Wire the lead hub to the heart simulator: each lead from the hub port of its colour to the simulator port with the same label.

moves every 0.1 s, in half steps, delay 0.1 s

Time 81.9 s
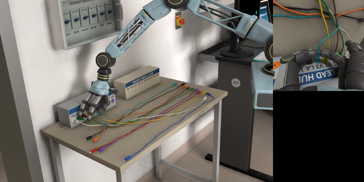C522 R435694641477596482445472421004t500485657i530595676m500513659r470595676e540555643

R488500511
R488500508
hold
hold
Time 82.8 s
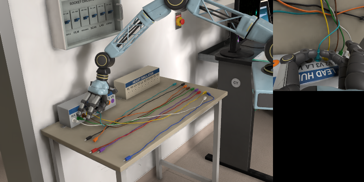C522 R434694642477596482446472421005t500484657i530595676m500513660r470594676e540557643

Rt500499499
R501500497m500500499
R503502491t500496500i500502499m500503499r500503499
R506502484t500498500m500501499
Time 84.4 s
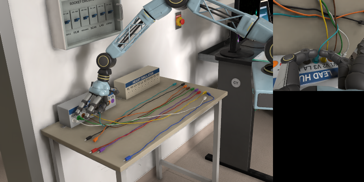C522 R434694640476596484448473419001t500487657i530619661m500510660r470618662e540555642

R479496519t500508496i500492506m500486492r500492506
R481494515i500492505r500492506
R487496509i500492505r500492505
R492498506i500492505r500493504
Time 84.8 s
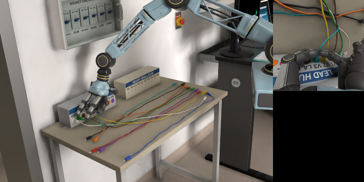C522 R434694640476596484448473419001t500486657i530611667m500511660r470611668e540555642

R495498503i500492505r500497502
R497498502i500492504r500496502
R497498502i500492504r500496502
Ri500493504r500498501
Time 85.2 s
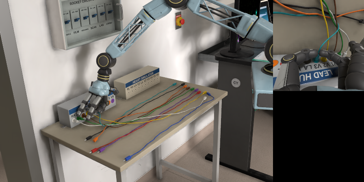C522 R434694640475596484448473419001t500487657i530602673m500511660r470605672e540554642

R496498501r500497501
hold
hold
R492496506r500496502
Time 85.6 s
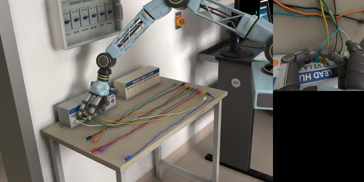C522 R434694640475596484448473419001t500486658i530595676m500510660r470600674e540554642

R487494509
R482492512r500496502
R477492520
R477494520
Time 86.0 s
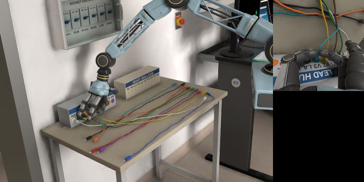C522 R434694640476596484448473419001t500486658i530595677m500510660r470596676e540555642

R476496518
R478500517
R481502515
R487500509
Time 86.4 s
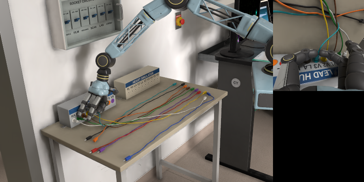C522 R434694641475596484448473419001t500486657i530595677m500511660r470595676e540555642

R493498504
R499496498
R501496497
hold
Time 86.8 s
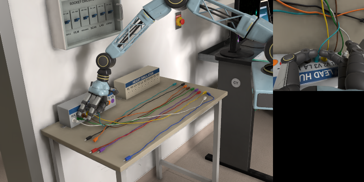C522 R434694641475596485448473419001t500486658i530595677m500510660r470595676e540555642

R499496498
hold
hold
R501498497t500508496i500503498m500488493r500502499
R502496496t500502497i500514492m500496496r500514492
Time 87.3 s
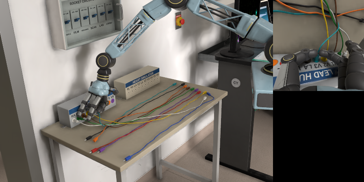C522 R434694641475596484448473419001t500486658i530595676m500510660r470595676e540555642

R506490494t500496500i500520489m500505499r500523486
R510480493500498500500t500494500i500522487m500508500r500519488
R511468488503492501500t500494500i500517488m500510502r500516489
R511460481504482499500t500496499i500508493m500506501r500511491
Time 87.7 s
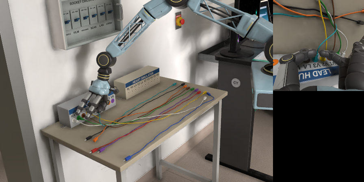C522 R435691640475595484449473418009t500482658i530617664m500514659r470616664e541553642

R506464459506462498500t500498499i500505496
R501468444509444499500i500504496e499488484
R496478433512434499500r500503497e488500479
R491486426512434499500t500500501
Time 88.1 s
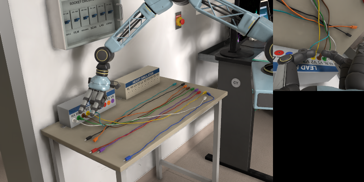C522 R436684631480596482475478406016t500479657i530623658m500518660r470622659e543548640

R489496426512434497500
R487498427511434498500r500504496
R486502425512434499500t500501500
R486504425512434499500
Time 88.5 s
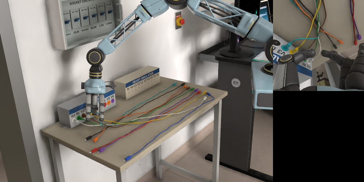C522 R434683616489598483520485403016t500479658i530625657m500518660r470622659e539551635

R485506424512434499500
R484506426512436499500
R487506431512440499500
R488504436509446499500
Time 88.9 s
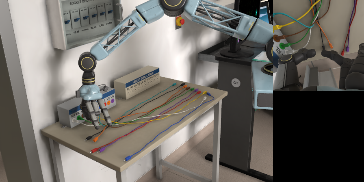C522 R431684602497599488562493422015t500480658i530625657m500518660r470622659e533557628

R491506448506466498500
R495504465503484501500
R498500482
hold
